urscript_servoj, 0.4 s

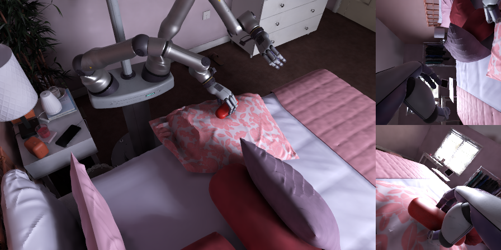R joints -58 75 58 108 -31 -99, 439 400 254, 24 16 -96, 84 47 29, 53, tips 17 19 136, 26 88 138, 5 88 138, -15 88 134. L joints 49 4 119 -65 -35 -23, 442 637 470, 55 60 -58, -83 51 -25, 56, tips 17 -15 137, 26 -88 137, 5 -88 138, -15 -88 133. Camera 1262 -139 1264, -60 24 -77, 37 93 -1
servoj([-1.0181, 1.3071, 1.0122, 1.8818, -0.5441, -1.7363]) # right
rq_move(127) # right
set_thumb([0.017, 0.019, 0.136]) # right
set_index([0.026, 0.088, 0.138]) # right
set_middle([0.005, 0.088, 0.138]) # right
set_ring([-0.015, 0.088, 0.134]) # right
servoj([0.8559, 0.0654, 2.0780, -1.1347, -0.6172, -0.4039]) # left
rq_move(119) # left
set_thumb([0.017, -0.015, 0.137]) # left
set_index([0.026, -0.088, 0.137]) # left
set_middle([0.005, -0.088, 0.138]) # left
set_ring([-0.015, -0.088, 0.133]) # left

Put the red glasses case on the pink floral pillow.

servoj([-1.0036, 1.3455, 0.9683, 1.8921, -0.5239, -1.7588]) # right
rq_move(163) # right
set_thumb([0.018, 0.035, 0.133]) # right
set_index([0.025, 0.077, 0.137]) # right
set_middle([0.005, 0.080, 0.137]) # right
set_ring([-0.015, 0.085, 0.133]) # right
servoj([0.8567, 0.0659, 2.0774, -1.1366, -0.6182, -0.4024]) # left
set_index([0.026, -0.088, 0.138]) # left
set_ring([-0.015, -0.087, 0.134]) # left
